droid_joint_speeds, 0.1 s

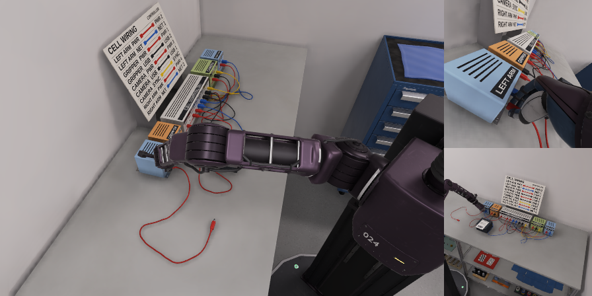R joints 110 36 134 81 -15 25 -60, 249 -645 53, 11 -20 -97, -87 -49 0, 7, tips 13 28 105, 20 47 106, 5 48 104, -8 36 47, -18 35 42. Torso joints 685. Base. Camera 548 -50 831, -46 -50 -73, -74 68 0

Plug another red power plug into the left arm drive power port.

[-0.02, 0.01, 0.02, -0.03, 0.00, 0.02, 0.00, 1.00, -0.011, 0.002, 0.002, 0.008, 0.010, 0.005, 0.003, 0.015, 0.006, 0.000, 0.000, 0.000, 0.000, 0.000, 0.000, 0.000, 0.000, 0.000, 0.00]
